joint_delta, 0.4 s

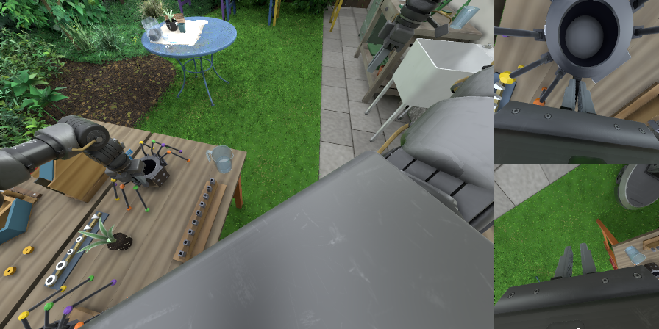R joints -15 129 -17 77 -55 48 -119, 394 -704 426, 12 7 -99, -54 84 0, 16. L joints 85 15 -110 67 -68 4 -59, 601 184 108, 0 0 -100, -38 -93 0, 7. Torso joints 838. Base. Camera 109 -36 720, 46 -28 -84, -51 -86 0

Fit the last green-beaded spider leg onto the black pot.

R502500499501499500499500 L497503501502504500499511 B500500500
